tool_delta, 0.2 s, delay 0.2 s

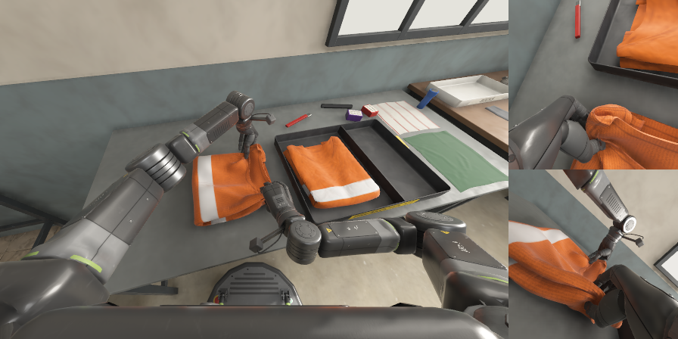R 40 519 271, -12 88 47, -29 -48 83, 12, tips 16 35 122, 20 62 126, 5 61 127, -12 56 121, -28 85 110. L -23 525 476, -15 89 -44, -34 -46 -82, 13, tips 16 -21 125, 21 -50 125, 4 -48 126, -13 -47 122, -28 -49 109. Base. Head 0 50. Camera 561, 0 80 60, 100 0 0

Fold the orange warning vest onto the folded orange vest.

R506520467509493494488t504538479i499471487m500482492r500495498l500500500 L493524469513508501487t505449476i496527484m501514492r500500500l500500500 B500500500
